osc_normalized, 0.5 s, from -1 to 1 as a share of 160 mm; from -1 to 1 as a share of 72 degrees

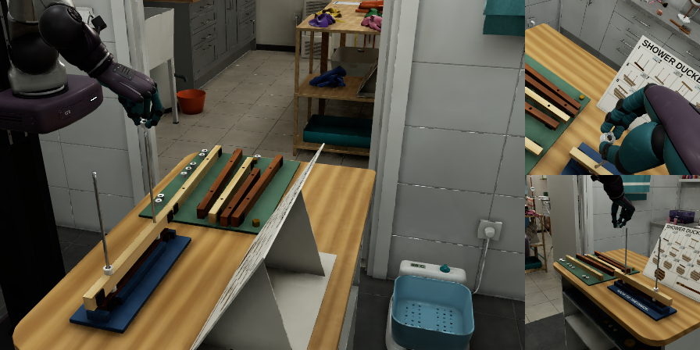R 477 -217 301, -5 24 -97, 98 18 0, 8, tips 15 35 124, 23 57 125, 5 58 125, -10 43 56, -22 42 51. Base. Camera 1011 -1160 689, -26 86 -44, 96 28 0

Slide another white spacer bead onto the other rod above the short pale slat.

[0.080, -0.245, 0.043, 0.012, 0.001, -0.100, 1.00, 0.000, 0.000, 0.000, 0.000, 0.000, 0.000, 0.000, 0.000, 0.000, 0.000, 0.000, 0.000, 0.000, 0.000, 0.000, 0.000, 0.000, 0.000]
